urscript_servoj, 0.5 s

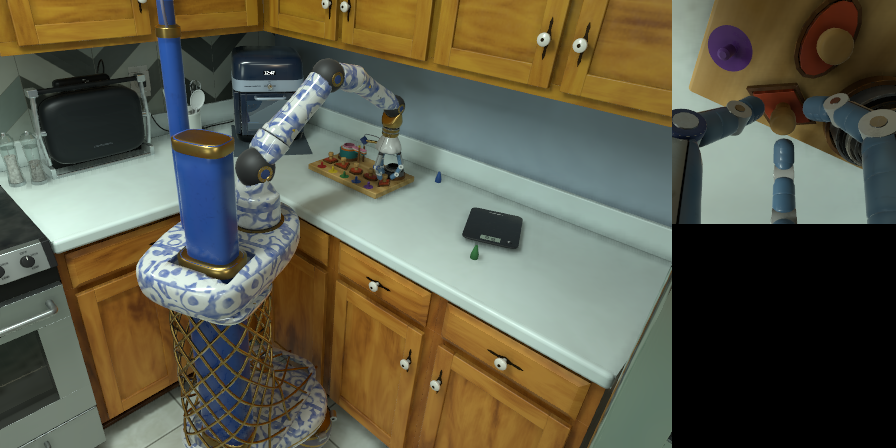R joints 28 41 1 80 0 60 -5, 546 -240 67, -1 3 -100, 93 -37 -2, 36, tips 0 -26 147, 22 13 146, -23 13 146. Torso joints 579. Base. Camera -1049 -700 795, 81 32 -50, 40 -92 4
servoj([0.4842, 0.7235, 0.0261, 1.3876, 0.0034, 1.0491, -0.0921])
rq_move(191)
set_thumb([0.000, -0.026, 0.147])
set_index([0.022, 0.013, 0.146])
set_middle([-0.023, 0.013, 0.146])
set_torso([0.579])
set_base([0.000, 0.000, 0.0000])

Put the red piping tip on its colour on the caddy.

servoj([0.4134, 0.5806, 0.0508, 1.5538, -0.0091, 1.0219, -0.0750])
rq_move(193)
set_thumb([0.000, -0.025, 0.147])
set_index([0.023, 0.013, 0.146])
set_middle([-0.021, 0.013, 0.146])
set_base([0.000, 0.000, -0.0003])
